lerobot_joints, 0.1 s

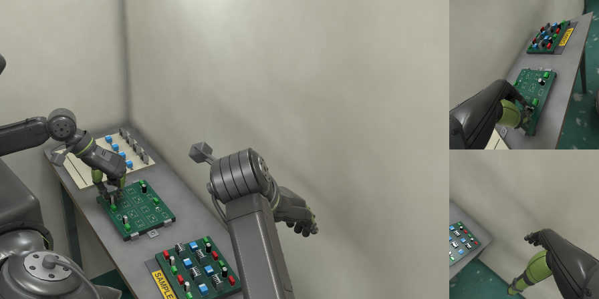R joints 65 66 -38 131 -111 98 -127, 411 -269 309, 0 0 -100, 100 0 0, 96, tips 15 -12 123, 21 106 124, 4 106 125, -13 107 122, -28 104 102. L joints 8 48 -15 111 64 -65 -23, 420 250 43, 0 -2 -100, -69 73 -2, 1, tips 15 -36 124, 16 -58 126, 7 -45 63, -10 -43 56, -22 -41 51. Torso joints 450. Base. Camera -88 -646 940, 57 57 -59, 73 -68 6
{"right_j1.pos": 65.1, "right_j2.pos": 66.4, "right_j3.pos": -38.3, "right_j4.pos": 131.2, "right_j5.pos": -110.8, "right_j6.pos": 97.6, "right_j7.pos": -127.1, "right_grip.pos": 100, "right_thumb_x.pos": 15.0, "right_thumb_y.pos": -12.0, "right_thumb_z.pos": 123.1, "right_index_x.pos": 21.1, "right_index_y.pos": 105.6, "right_index_z.pos": 124.2, "right_middle_x.pos": 3.9, "right_middle_y.pos": 106.3, "right_middle_z.pos": 125.3, "right_ring_x.pos": -12.5, "right_ring_y.pos": 106.7, "right_ring_z.pos": 121.6, "right_little_x.pos": -28.1, "right_little_y.pos": 104.4, "right_little_z.pos": 102.2, "left_j1.pos": 7.7, "left_j2.pos": 47.7, "left_j3.pos": -14.5, "left_j4.pos": 110.7, "left_j5.pos": 63.8, "left_j6.pos": -65.4, "left_j7.pos": -23.1, "left_grip.pos": 1, "left_thumb_x.pos": 15.4, "left_thumb_y.pos": -35.7, "left_thumb_z.pos": 124.2, "left_index_x.pos": 15.8, "left_index_y.pos": -57.7, "left_index_z.pos": 125.6, "left_middle_x.pos": 6.6, "left_middle_y.pos": -45.1, "left_middle_z.pos": 62.8, "left_ring_x.pos": -9.8, "left_ring_y.pos": -43.3, "left_ring_z.pos": 55.8, "left_little_x.pos": -21.6, "left_little_y.pos": -41.3, "left_little_z.pos": 51.0, "t1.pos": 450.2, "forward.pos": 0.0, "left.pos": 0.0, "turn_left.pos": 0.0}

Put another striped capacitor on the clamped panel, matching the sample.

{"right_j1.pos": 65.1, "right_j2.pos": 66.4, "right_j3.pos": -38.3, "right_j4.pos": 131.2, "right_j5.pos": -110.8, "right_j6.pos": 97.6, "right_j7.pos": -127.1, "right_grip.pos": 100, "right_thumb_x.pos": 14.9, "right_thumb_y.pos": -12.0, "right_thumb_z.pos": 123.1, "right_index_x.pos": 21.1, "right_index_y.pos": 105.6, "right_index_z.pos": 124.3, "right_middle_x.pos": 3.9, "right_middle_y.pos": 106.3, "right_middle_z.pos": 125.3, "right_ring_x.pos": -12.6, "right_ring_y.pos": 106.7, "right_ring_z.pos": 121.6, "right_little_x.pos": -28.2, "right_little_y.pos": 104.3, "right_little_z.pos": 102.2, "left_j1.pos": 7.9, "left_j2.pos": 47.7, "left_j3.pos": -14.8, "left_j4.pos": 110.4, "left_j5.pos": 63.9, "left_j6.pos": -65.6, "left_j7.pos": -23.4, "left_grip.pos": 0, "left_thumb_x.pos": 16.6, "left_thumb_y.pos": -52.1, "left_thumb_z.pos": 118.1, "left_index_x.pos": 18.8, "left_index_y.pos": -40.5, "left_index_z.pos": 118.7, "left_middle_x.pos": 6.5, "left_middle_y.pos": -45.1, "left_middle_z.pos": 62.7, "left_ring_x.pos": -9.9, "left_ring_y.pos": -43.5, "left_ring_z.pos": 55.4, "left_little_x.pos": -21.2, "left_little_y.pos": -41.3, "left_little_z.pos": 51.0, "t1.pos": 450.2, "forward.pos": 0.0, "left.pos": 0.0, "turn_left.pos": 0.0}
